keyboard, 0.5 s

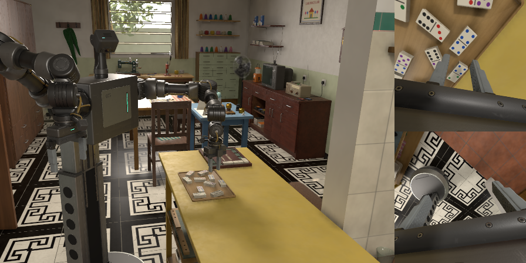R -388 390 996, 0 100 0, -41 0 -91, 110. L 99 661 1628, 0 100 0, 82 0 57, 38. Base. Camera 734, 0 28 96, 100 -2 0

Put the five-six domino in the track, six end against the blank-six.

L> a20 f19 s48 q25
